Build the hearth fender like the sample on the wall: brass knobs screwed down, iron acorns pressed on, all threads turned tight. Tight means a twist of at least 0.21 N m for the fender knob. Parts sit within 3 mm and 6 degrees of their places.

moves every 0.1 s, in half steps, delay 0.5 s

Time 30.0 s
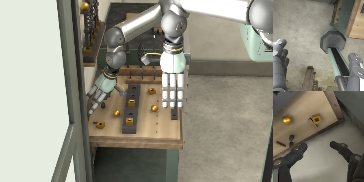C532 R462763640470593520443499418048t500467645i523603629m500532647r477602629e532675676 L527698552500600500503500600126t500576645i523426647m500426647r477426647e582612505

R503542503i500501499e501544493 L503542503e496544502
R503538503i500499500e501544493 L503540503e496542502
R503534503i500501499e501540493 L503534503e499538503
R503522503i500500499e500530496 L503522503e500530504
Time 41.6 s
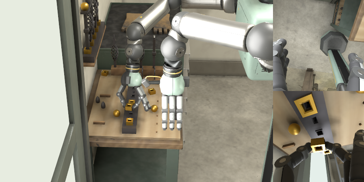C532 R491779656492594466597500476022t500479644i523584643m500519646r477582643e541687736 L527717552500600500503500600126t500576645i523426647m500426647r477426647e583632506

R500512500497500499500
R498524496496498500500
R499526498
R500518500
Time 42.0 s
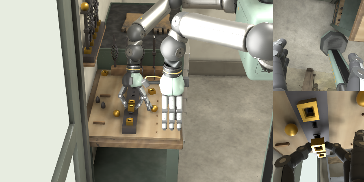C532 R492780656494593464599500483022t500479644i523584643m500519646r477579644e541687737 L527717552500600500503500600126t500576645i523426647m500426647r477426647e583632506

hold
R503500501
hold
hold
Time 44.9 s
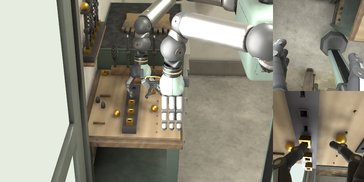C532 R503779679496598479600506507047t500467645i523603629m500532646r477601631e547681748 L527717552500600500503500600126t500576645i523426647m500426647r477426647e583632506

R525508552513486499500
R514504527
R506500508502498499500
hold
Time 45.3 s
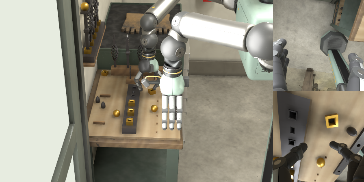C532 R513782699499600492596503527047t500467645i523603629m500532646r477601631e554678756 L527717552500600500503500600126t500576645i523426647m500426647r477426647e583632506

hold
hold
hold
R502512499t500503500m500497500r500502498e490498491
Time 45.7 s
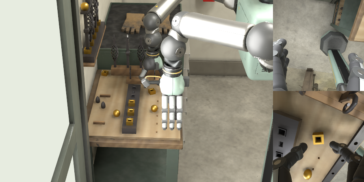C532 R517783709500600499593500536047t500467645i523603629m500532646r477601631e559678760 L527717552500600500503500600126t500576645i523426647m500426647r477426647e583632506

R502526499t500505500m500495500e489508490
R500532500
R500532500t500505500m500495500r500502498
R503524501t500505500m500495500
R503512501t500505500m500495500
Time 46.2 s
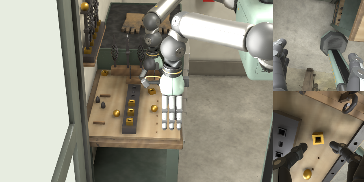C532 R517783709500600500593500536047t500467645i523603629m500532646r477601631e558677759 L527717552500600500503500600126t500576645i523426647m500426647r477426647e583632506

R502504499t500505500m500495500
Rt500504500m500495500
Rt500504500m500495500
Rt500504500m500495500
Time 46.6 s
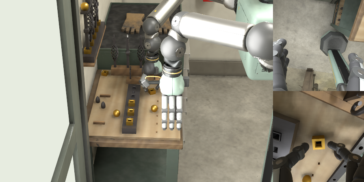C532 R517790709500600500593500536038t500471645i523603629m500527646r477600631e557680758 L527717552500600500503500600126t500576645i523426647m500426647r477426647e582631506

Rt500504499i500499501m500494498r500502498
R503498501t500512496i500495504m500482493r500499500
Rt500519492i500494505m500471486r500496503
R503494501t500520491i500494505m500470485r500495504
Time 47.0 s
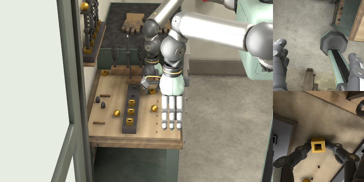C532 R517792709500600500593500536027t500476645i523603629m500521646r477600631e557681758 L527717552500600500503500600126t500576645i523426647m500426647r477426647e583631506

R499476498502502499500t500521491i500494505m500470485r500496503
R493456494502506499500i500494505r500497502
R478454479500514500500t500520492i500493505m500469485r500498501
R463462466499524498500i500494504r500499500
R452472460500528500500
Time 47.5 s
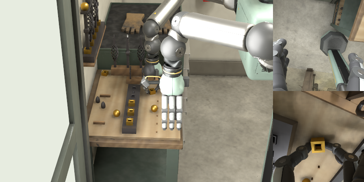C532 R517792709500600500593500536022t500478645i523599632m500518646r477596635e557681758 L527717552500600500503500600126t500576645i523426647m500426647r477426647e583631506

R447478458500530500500i500496502r500503498
R442482453500532500500
R442484451501532502500i500496502
R454494459501528502500i500495502
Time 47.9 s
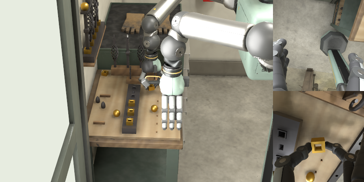C532 R515785707500600500595500531022t500479644i523592638m500518646r477588641e556678757 L527717552500600500503500600126t500576645i523426647m500426647r477426647e583631506

R467504471501520502500
R484504488i500495502
R497500497498502501500
hold
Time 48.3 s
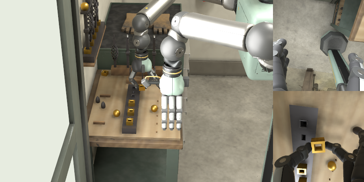C532 R503780697501600500600499509022t500479644i523586641m500518646r477585642e547677747 L526717552500600500503500600126t500576645i523426647m500426647r477426647e582631506

hold
R502512504e495502493
R501524502
R503524501499502498500
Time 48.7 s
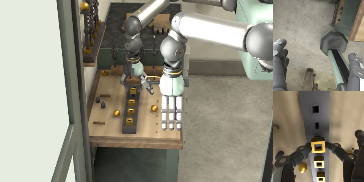C532 R494780691500600501600500494022t500479644i523581644m500518646r477586642e541679739 L527717552500600500503500600126t500576645i523426647m500426647r477426647e583631506

R502516499
R503508501498500501500
R503500501
hold
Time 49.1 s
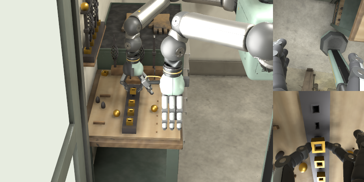C532 R494782691500600500600500493022t500479644i523579644m500518646r477586642e541680739 L527717552500600500503500600126t500576645i523426647m500426647r477426647e583632506

hold
Rt500515495i500499501m500476490r500502499
R503498501t500505498i500499500m500491497r500501500
Rt500499500i500500499m500500501
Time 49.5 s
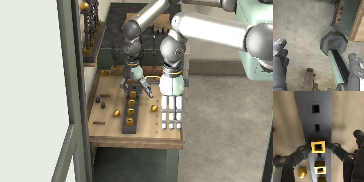C532 R494785691500600499600499493022t500479644i523579644m500518646r477586642e541681738 L527717552500600500503500600126t500576645i523426647m500426647r477426647e583632506

Ri500501500m500501500
Ri500501500
R502496504500502500500t500499500m500500499r500501500
R502478505500510500500t500497500i500501499m500503500r500502499
R503460512500520500500t500493500i500509495m500507500r500507495
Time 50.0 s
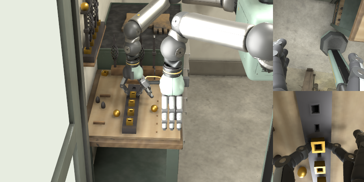C532 R494785691500600499600500493025t500477644i523578644m500520647r477586642e541681738 L527717552500600500503500600126t500576645i523426647m500426647r477426647e583632506

R503462523500542500500t500493500i500514492m500507500r500509494
R504474533500564500500t500496500i500514492m500504500r500508494
R501484537500574500500i500511492r500508494e516500521
R499488538500574500500i500510493r500508493e511482515
R499488538500574500500i500508494e511484515
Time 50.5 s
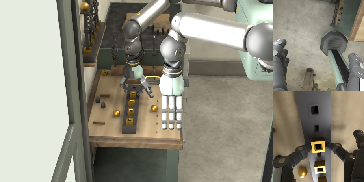C532 R494783691501600499599499490028t500476644i523579644m500521647r477586642e541680739 L527717552500600500503500600126t500576645i523426647m500426647r477426647e583632506

R498488536499574503500r500504497e512496519
R501492537498574501500r500504496
R499490538498574501500
R498492540498576501500e511492515
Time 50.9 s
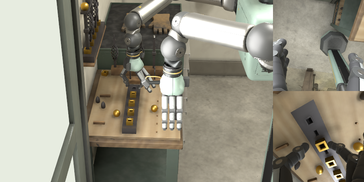C532 R495777697500600499587500450039t500471644i523594636m500527647r477594636e545679744 L527717552500600500503500600126t500576645i523426647m500426647r477426647e583632506

R497490538498574501500e510490513
R498490536498574501500r500501499e510498513
R500492535498574501500
R499492538498574501500
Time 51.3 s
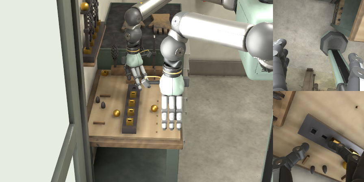C532 R494775705498600499547500412039t500471645i523602630m500527647r477600632e548677749 L527717552500600500503500600126t500576645i523426647m500426647r477426647e583631506

R499490538496574502500
R499490538496576502500e510494513
R498492536496574502500e508484509
R497490538496574502500
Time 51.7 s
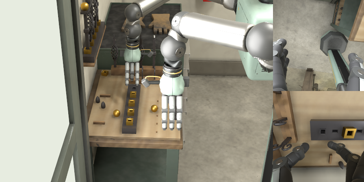C532 R493774713497600500493499400039t500471644i523602629m500527647r477602629e552676753 L527717552500600500503500600126t500576645i523426647m500426647r477426647e583632506

R498490536496572502500
R498492536496572502500
R498492536496574502500
R500492535496572502500
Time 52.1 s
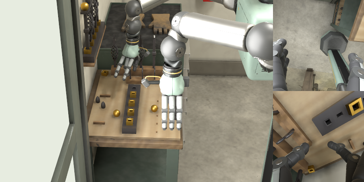C532 R492772722496600500441497419039t500471645i523602629m500527647r477602629e555677756 L527717552500600500503500600126t500576645i523426647m500426647r477426647e583632506

R498492531496564502500
R501494517498538501500
R502496505498514501500
hold
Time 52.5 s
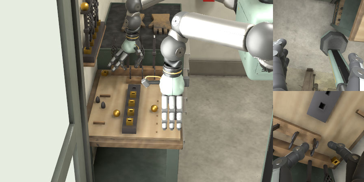C532 R491770731494600500405494469039t500471645i523602629m500527647r477602629e559677760 L527717552500600500503500600126t500576645i523426647m500426647r477426647e583632506

hold
hold
hold
hold
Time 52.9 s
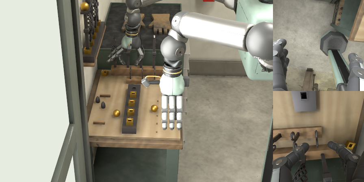C532 R491769736493600501400493506039t500471644i523602629m500527647r477602629e561678761 L527717552500600500503500600126t500576645i523426647m500426647r477426647e583632506

R502498499
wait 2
R502514499t500503500m500496500
R504530498t500504500m500495500e490508493
R504540498m500495500
R502538499500500500500t500504500m500495500
R503536501t500504500m500495500
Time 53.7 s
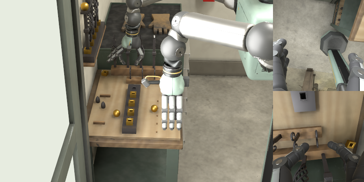C532 R491769736493600500400493507039t500471645i523602629m500527647r477602629e561678761 L527717552500600500503500600126t500576645i523426647m500426647r477426647e583632506

R502528499t500504500m500495500
R502520499t500504501m500495500
R503510501t500504501m500495500
Rt500504500m500495500
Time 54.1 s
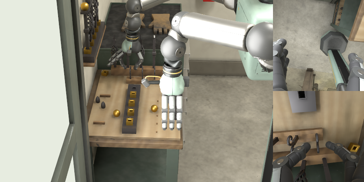C532 R491777736494600500400494506030t500474644i523602629m500522647r477602629e560680760 L527717552500600500503500600126t500576645i523426647m500426647r477426647e583632506

R502500499t500505500m500495500
Rt500505500m500495500
Rt500505500m500495500
Rt500505500m500495500
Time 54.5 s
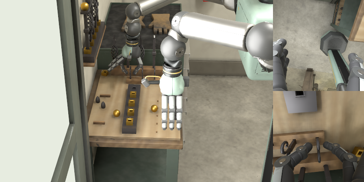C532 R491782736494600500400494506021t500478645i523602629m500517647r477602629e560682760 L527717552500600500503500600126t500576645i523426647m500426647r477426647e583632506

Rt500505500m500495500
Rt500505500m500495500
Rt500503499m500494498
Rt500510495i500498502m500483491r500497503
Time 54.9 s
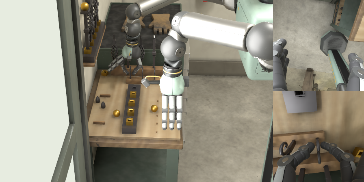C532 R491782736493600501400493506009t500484645i523602629m500510647r477602629e560683760 L527717552500600500503500600126t500576645i523426647m500426647r477426647e583632506

R503494501t500517491i500495505m500473483r500495504
R503476501t500520489i500492506m500470480r500494505
R504456498t500520490i500493505m500470481r500494505
R503448492i500494505r500494505
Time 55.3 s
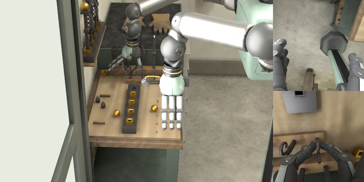C532 R491782736493600500400493506003t500487646i523602629m500508648r477602629e560683760 L527717552500600500503500600126t500576645i523426647m500426647r477426647e583632506

R505450481502500499500i500493504r500493505
R503464453i500493504r500493504e475474483
R503480422i500493504r500493504e468474472
R501488403i500493504r500493504e458484464
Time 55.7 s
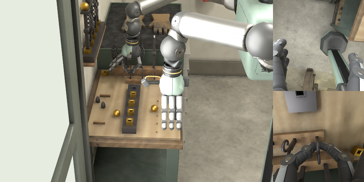C532 R491779736493600500400493506000t500489644i523596635m500506646r477597633e560682760 L527717552500600500503500600126t500576645i523426647m500426647r477426647e583632506

R505490397i500493504r500493504e455482456 Le496500502
R505488395i500494503r500493504e453482448
R505490395i500496502r500493503e454492444
R505492395e453486442
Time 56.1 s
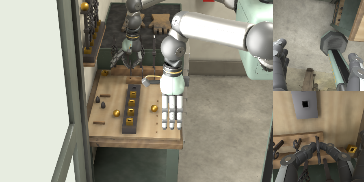C532 R491770726493600501400493507000t500489644i523587640m500506646r477588639e557676758 L527717552500600500503500600126t500576645i523426647m500426647r477426647e583632506

R505492395499500498500e453482431
R504492394e454488430
R505496397e458498429
R503492396e460480419
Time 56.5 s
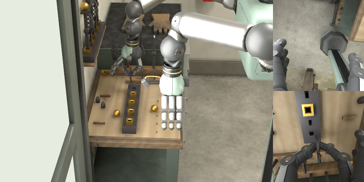C532 R491768703493600501400493507000t500489644i523580644m500506646r477580644e548673748 L527717552500600500503500600126t500576645i523426647m500426647r477426647e583632506

R505498397e463488416
R503494398e469496413
R504496400
R504506424
